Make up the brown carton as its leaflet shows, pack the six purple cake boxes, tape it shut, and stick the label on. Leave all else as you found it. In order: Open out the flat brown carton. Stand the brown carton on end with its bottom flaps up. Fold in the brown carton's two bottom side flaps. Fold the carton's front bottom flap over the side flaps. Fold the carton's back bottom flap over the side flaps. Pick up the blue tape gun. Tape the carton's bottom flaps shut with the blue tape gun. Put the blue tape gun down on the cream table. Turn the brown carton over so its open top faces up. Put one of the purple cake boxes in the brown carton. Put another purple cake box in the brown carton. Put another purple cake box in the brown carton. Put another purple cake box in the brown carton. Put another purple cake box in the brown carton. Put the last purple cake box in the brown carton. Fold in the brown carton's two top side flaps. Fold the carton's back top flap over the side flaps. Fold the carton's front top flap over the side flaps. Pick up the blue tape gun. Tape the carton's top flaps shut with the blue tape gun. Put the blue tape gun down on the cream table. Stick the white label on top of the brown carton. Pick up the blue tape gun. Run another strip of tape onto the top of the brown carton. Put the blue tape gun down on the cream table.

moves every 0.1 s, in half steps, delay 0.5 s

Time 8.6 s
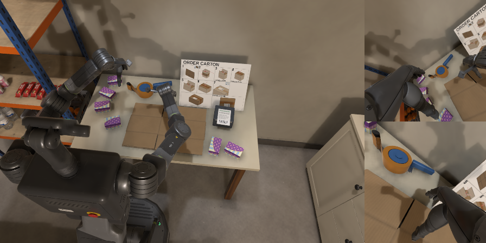C555 R475790490498599487515513598096t515488623i521606624m504606625r487607622l472604602e493731396 L422716475500600500488500401096t515512623i521394624m504394625r487393622l472396602e357707422

R498496496
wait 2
R500524498
R500548498500498500500
R498554496
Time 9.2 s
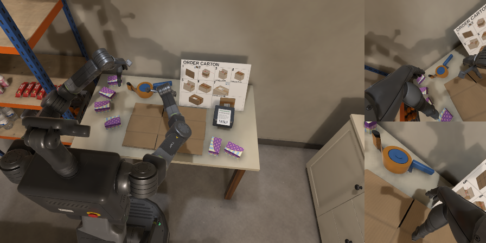C555 R474789490498599487515513598096t515488623i521606624m504606625r487607622l472604602e494731396 L422716475500600500488500401096t515512623i521394624m504394625r487393622l472396602e357707422

R498538498
R498530498
R500524496
R499512488
R495502476
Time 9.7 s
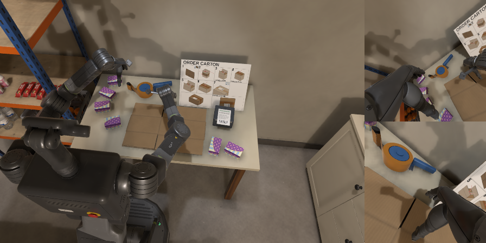C555 R474795490498599487514513598096t515488623i521606624m504606625r487607622l472604602e492732396 L422716475500600500488500401096t515512623i521394624m504394625r487393622l472396602e357707422

R496498464500502500500e540510479
R497498454
R496498448500504500500
R495498442500504500500
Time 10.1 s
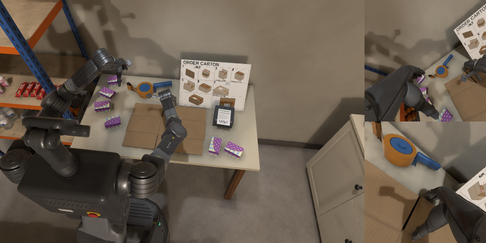C555 R474803489498599487514513598096t515488623i521606624m504606625r487607622l472604602e489734396 L422716475500600500488500401096t515512623i521394624m504394625r487393622l472396602e357707422

R495498442500504500500
R495496442498504500500
R495498442498504500500
R495498442498506500500
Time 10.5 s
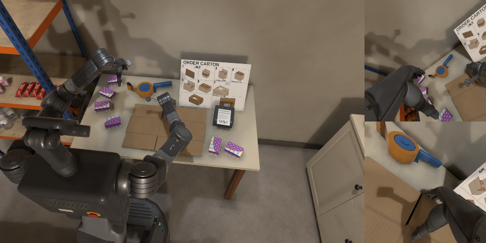C555 R474803482498599487515513598096t515488623i521606624m504607625r487607622l472604602e499737390 L422716475500600500488500401096t515512623i521394624m504394625r487393622l472396602e357707422

R495498442
R496498444500504500500
R496498448500504500500i500499500
R495498456
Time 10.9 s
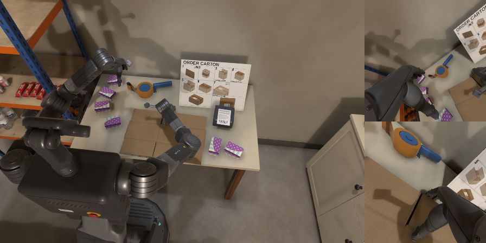C555 R473803472498599488518512598096t515488623i521606624m504607625r487607622l472604602e506739384 L422716475500600500488500401096t515512623i521394624m504394625r487393622l472396602e357707422

R496498464498502500500
R497498472498502500500
R498498484i500499501
hold
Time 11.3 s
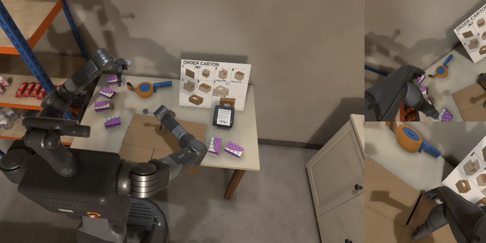C555 R473803460498599488521512597096t515488623i521606624m504607625r487607622l472604602e513741376 L422716475500600500488500401096t515512623i521394624m504394625r487393622l472396602e357707422

R498498498500500500500
hold
R498494498
R500480502
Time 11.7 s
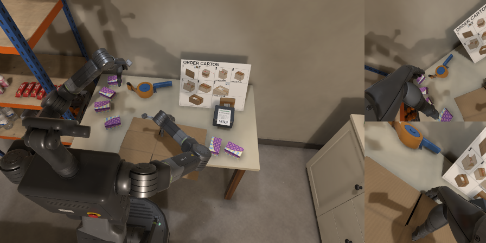C555 R472803452497599487523513596096t515488623i521606624m504607625r487607622l472604602e517741372 L422716475500600500488500401096t515512623i521394624m504394625r487393622l472396602e357707422

R501460506500502500500i500498500
R500440504i500499500
R500424500500502502500i500501500e511480507
R502400500497512508500e513474509
R504382498494524517500i500501500e513468513
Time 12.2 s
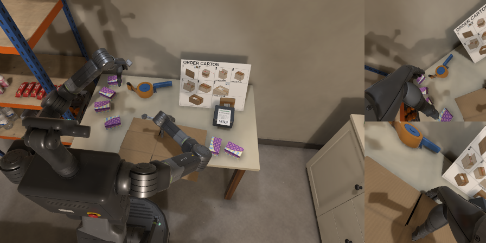C555 R472802452497599487523513596096t515488623i521606624m504607625r487607622l472604602e517741372 L422716475500600500488500401096t515512623i521394624m504394625r487393622l472396602e357707422

R509374489493532523500
R521378475491538527500
R543404449487544532500
R564432422486550534500
